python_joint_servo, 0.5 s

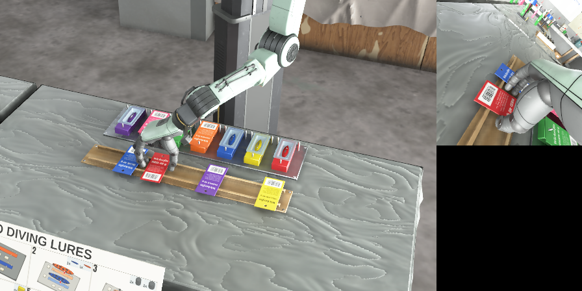R joints 75 6 87 -36 -78 70, 98 -502 32, -3 -2 -100, -78 -62 3, 62, tips 19 15 149, 31 97 150, 8 97 150, -14 48 79. Torso joints 785. Base. Camera 1232 -1118 1113, -63 46 -62, 58 82 2
arm.servo_j([1.310, 0.102, 1.516, -0.630, -1.359, 1.216])
arm.gripper.move(0.062)
arm.move_thumb(0.019, 0.015, 0.149)
arm.move_index(0.031, 0.097, 0.150)
arm.move_middle(0.008, 0.097, 0.150)
arm.move_ring(-0.014, 0.048, 0.079)
torso.move(0.785)
base.move(0.000, 0.000, 0.000)

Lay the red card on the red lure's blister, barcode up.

arm.servo_j([1.314, 0.100, 1.500, -0.630, -1.337, 1.218])
arm.gripper.move(0.059)
arm.move_thumb(0.019, 0.017, 0.149)
arm.move_index(0.031, 0.095, 0.150)
arm.move_middle(0.008, 0.095, 0.150)
arm.move_ring(-0.014, 0.049, 0.079)
